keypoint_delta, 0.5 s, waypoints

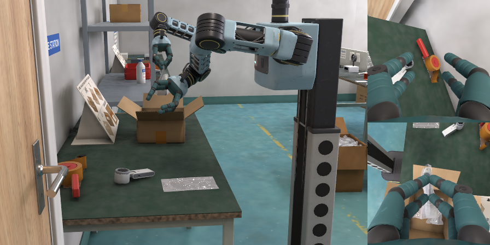R -91 223 1902, 10 82 -56, -98 1 -17, 0, tips 19 -5 131, 19 7 131, -19 7 132, -19 -8 132. L -97 305 1491, -69 43 -58, -67 -69 28, 48, tips 18 32 131, 19 -32 131, -19 -33 131, -19 32 131. Base. Camera 1328, 0 25 97, 100 1 0

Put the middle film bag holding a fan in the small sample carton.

R507551587481529550481529555t500513493i500479489m500478488r500523487 L460485500558572473545565562t500500500i500500500m500500500r500500500 B500500500
